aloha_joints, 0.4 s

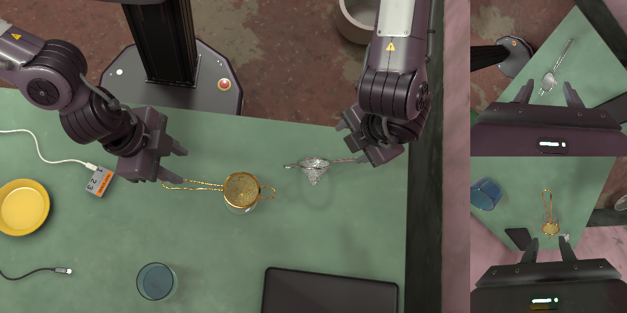R joints 124 3 -115 95 -31 24 107, 441 185 1052, 4 50 -87, -100 0 -5, 41. L joints -3 126 -22 106 -60 38 55, 339 495 988, -11 -14 -98, 77 61 -17, 60. Torso joints 721. Camera 661 308 1891, -28 -3 -96, -12 99 1
[-0.056, 2.206, -0.376, 1.845, -1.047, 0.659, 0.959, 0.54, 2.164, 0.051, -2.004, 1.660, -0.546, 0.419, 1.864, 0.37, 0.721]

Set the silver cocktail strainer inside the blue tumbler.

[-0.368, 2.163, -0.308, 1.671, -0.895, 0.708, 0.535, 0.54, 2.287, 0.236, -1.948, 1.757, -0.628, 0.552, 1.834, 0.37, 0.722]
